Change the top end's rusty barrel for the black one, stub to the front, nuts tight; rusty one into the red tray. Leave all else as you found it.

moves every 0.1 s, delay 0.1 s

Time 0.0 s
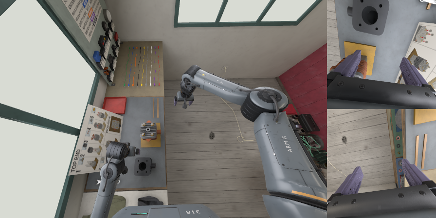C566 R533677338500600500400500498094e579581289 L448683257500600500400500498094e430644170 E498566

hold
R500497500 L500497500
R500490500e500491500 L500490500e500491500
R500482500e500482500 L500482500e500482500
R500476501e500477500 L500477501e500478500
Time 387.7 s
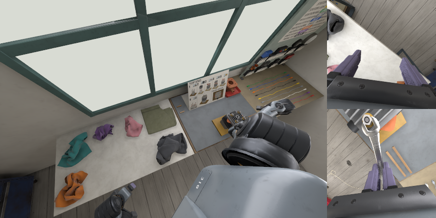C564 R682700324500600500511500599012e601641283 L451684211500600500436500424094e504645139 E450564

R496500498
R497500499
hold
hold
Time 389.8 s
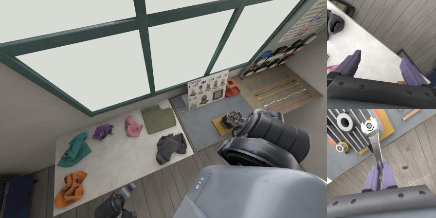C564 R658699303502600500600498495013e585650261 L451684211500600500435500424094e504645139 E450564

R484502502500513503500
R486502502500510502500
R489502502500507502500
hold
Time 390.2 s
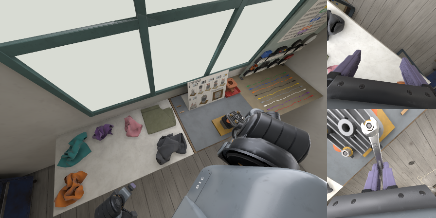C564 R654699304502600500598498479013e585650258 L451684211500600500435500424094e504645139 E450564

hold
R498502500500497503500
R504502498500493503500
R505501490500493501500
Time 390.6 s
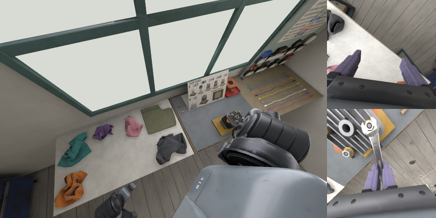C564 R654700304501600500598499480013e585650259 L451684211500600500436500424094e504645139 E450564

R504499483
R502493486
R503487496500497500500
R514489505500486500500
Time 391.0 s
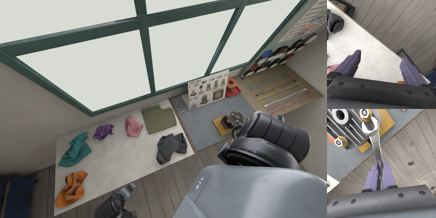C564 R656699299500600500599500485012e585650257 L451684211500600500436500424094e504645139 E450564

R525495513500473501500
R534498522500461500500
R538499529500453499500
R535499536500449499500
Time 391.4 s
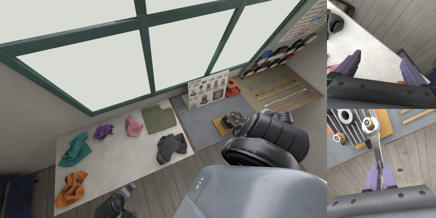C564 R666696304499600500597501523012e591648265 L451684211500600500435500424094e504645139 E450564

R529499542501448499500
R521499548501448500500
R513499551500449500500
R504499553501448499500
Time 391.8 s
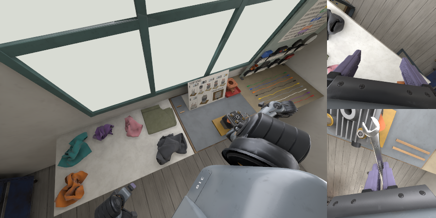C564 R679696321499600500553501585012e600642281 L451684211500600500435500424094e504645139 E450564

R494500553501448499500
R483500551501449500500
R476499548501449500500
R467500543501448500500
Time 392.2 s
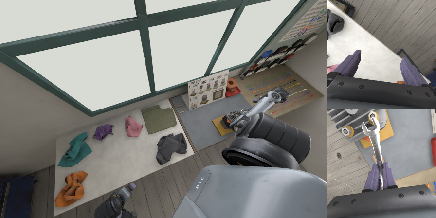C564 R677696344500600499477501597012e603637292 L451684211500600500435500424094e504645139 E450564

R459500536500448500500
R452500528500448500500
R448500519500449501500
R446501509500449501500
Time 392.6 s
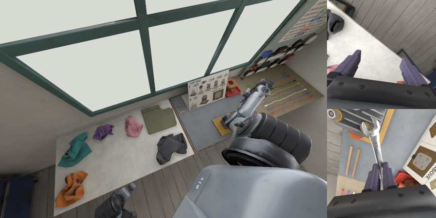C564 R660695360501600500415501552012e597639295 L451684211500600500435500424094e504645139 E450564

R445501500500449501500
R446501489500449501500
R448500480500448501500
R452501471500448501500
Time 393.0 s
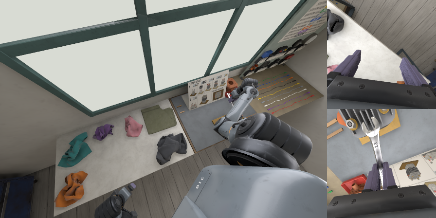C564 R637695361500600500403501477012e583646290 L451684211500600500435500424094e504645139 E450564

R457501464500449500500e451510485
R462501458499450500500
R467500456499453500500
R476502463499463500500
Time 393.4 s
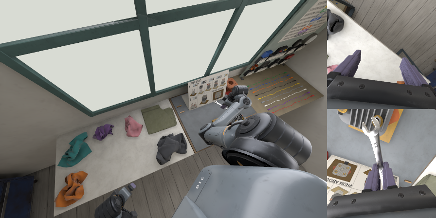C564 R618695346500600501447501415012e561650284 L451684211500600500435500424094e504645139 E450564

R484504473499474500500
R492508486499487500500
R497512495499496501500
R500509499
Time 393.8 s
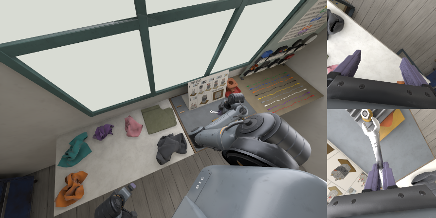C564 R610697335500600500486500401012e550650279 L451684211500600500435500424094e504645139 E450564

R500503500
hold
hold
R504499500501500499500
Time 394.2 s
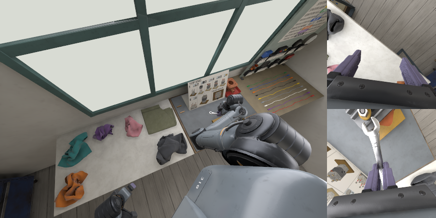C564 R610700334499600500487500401012e551651278 L451684211500600500436500424094e504645139 E450564

R507499501
R507500501
R504500502
R504499502
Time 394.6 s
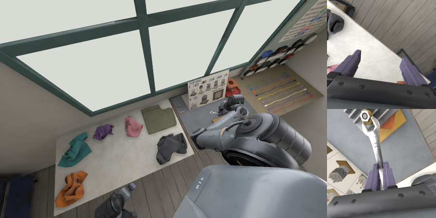C564 R612700335500600501487501401012e552651278 L451684211500600500436500424094e504645139 E450564

R502500503
R500500502
R500500500500499500500
R501499498
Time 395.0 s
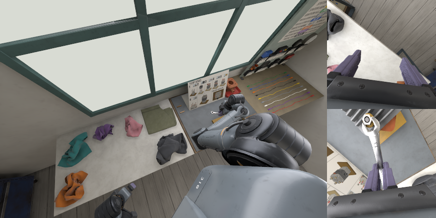C564 R613700335500600500486500401012e554651278 L451684211500600500436500424094e504645139 E450564

R501499496
R501500497
R502500499
R504500501
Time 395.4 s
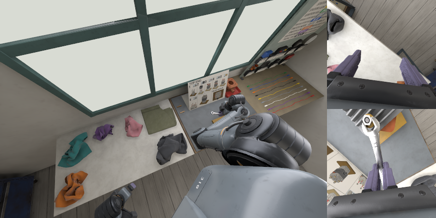C564 R613700334500600501488501401012e553651278 L451684211500600500436500424094e504645139 E450564

R505500502
R504500501
R503500500
hold
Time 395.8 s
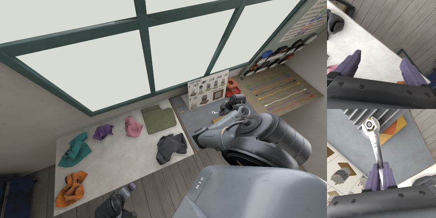C564 R615700335500600500487500401012e555651279 L451684211500600500435500424094e504645139 E450564

hold
R502499509500512500500
R505499518500524500500
R509499523500531500500
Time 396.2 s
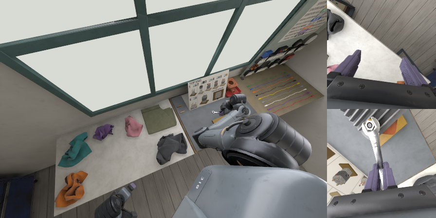C564 R615700336500600500480500402013e556651279 L451684211500600500435500424094e504645139 E450564

R513499525501535499500
R517499524501537499500
R520499522501537499500
R523499519501536499500
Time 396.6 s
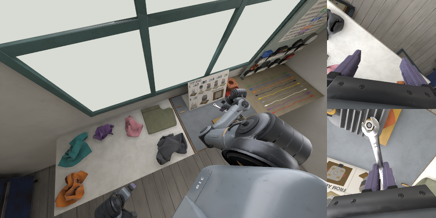C564 R620700346499600499436499423013e565651281 L451684211500600500436500424094e504645139 E450564

R525499516501535499500
R526499513501534498500
R526499510501532498500
R526499506500529498500
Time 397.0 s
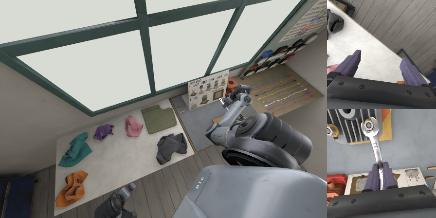C564 R628700353499600500407499463013e574649284 L451684211500600500435500424094e504645139 E450564

R525499504500527498500
R523499501500524498500
R521499500500521498500
R520499498500519498500
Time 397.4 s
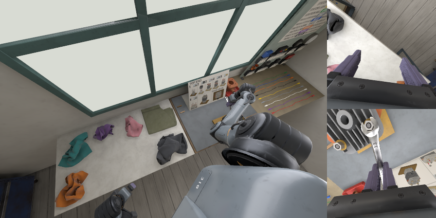C564 R636700355499600500400499499013e580648286 L451684211500600500436500424094e504645139 E450564

R519499498500517498500
R516499497500513498500
R514499497500510498500
R511499497500507498500
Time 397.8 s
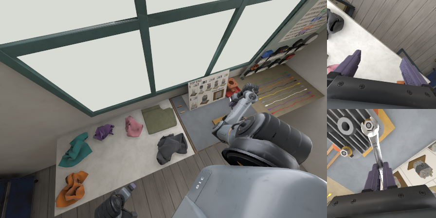C564 R640700354499600500402499519013e583647286 L451684211500600500435500424094e504645139 E450564

hold
hold
R502499499500497498500
R496499501500492498500
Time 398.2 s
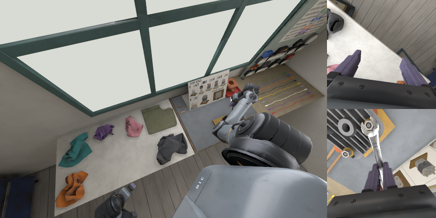C564 R641700354499600500403499522013e583647286 L451684211500600500435500424094e504645139 E450564

R494499509500493499500
R496498516
R498493514
R500489506500498500500
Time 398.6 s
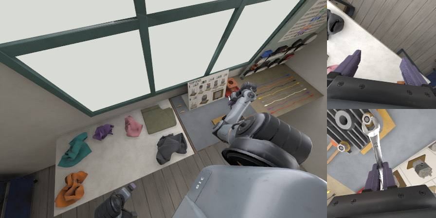C564 R639700358500600500401500515012e583646288 L451684211500600500435500424094e504645139 E450564

R500490503500492500500
R502493505500484500500
R504497506500475500500
R505499507500469500500
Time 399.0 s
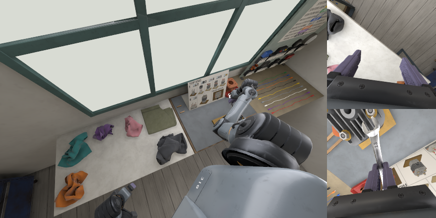C564 R639696361500600500400500502012e584645290 L451684211500600500435500424094e504645139 E450564

R504503506500473500500
R502506504500482500500
R501509501500492500500
R500510500500498500500
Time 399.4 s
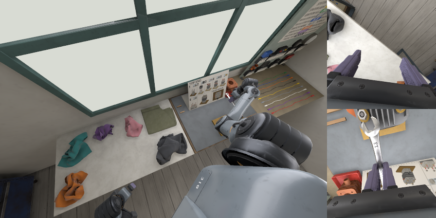C564 R641697363500600500406500465012e587644293 L451684211500600500436500424094e504645139 E450564

R500506500
hold
hold
R502500498
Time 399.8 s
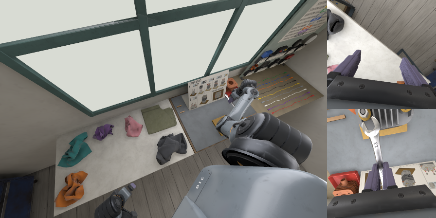C564 R641700363500600500407500463012e588644292 L451684211500600500435500424094e504645139 E450564

R504501496
R504501495
R503500496
R503500498
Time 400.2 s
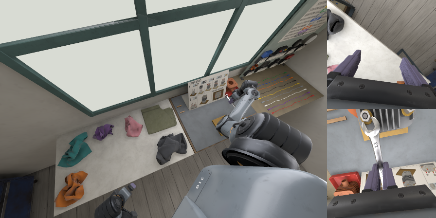C564 R642700362500600501407500463012e588644292 L451684211500600500436500424094e504645139 E450564

R504500498
hold
R502500497
R500500497
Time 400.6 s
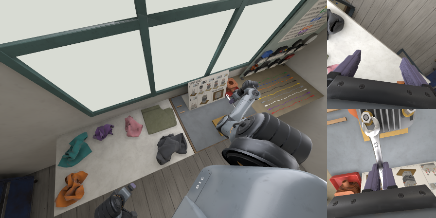C564 R643700361500600500407500464012e588644292 L451684211500600500435500424094e504645139 E450564

R497499498
R498500498
R500501498
R503500497
